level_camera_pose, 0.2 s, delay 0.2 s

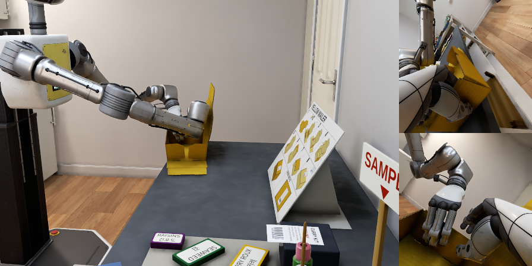R -35 425 1696, -4 84 54, -5 -55 84, 32, tips 15 26 134, 25 75 136, 6 74 135, -11 75 131. L -88 483 1720, 38 92 -8, 0 9 100, 3, tips 17 -42 134, 23 -61 135, 6 -61 135, -11 -62 131. Base. Camera 1275, 0 26 97, 100 1 0
R491606674496584554495445584032t500500500i500500500m500500500r500500500 L478621680538592492500509600003t500500500i500500500m500500500r500500500 B500500500

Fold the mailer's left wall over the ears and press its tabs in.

R491610673499584554499446584032t500501500r500501500 L478621680538592492500509600000t501484495i500509497m500506498r500502499
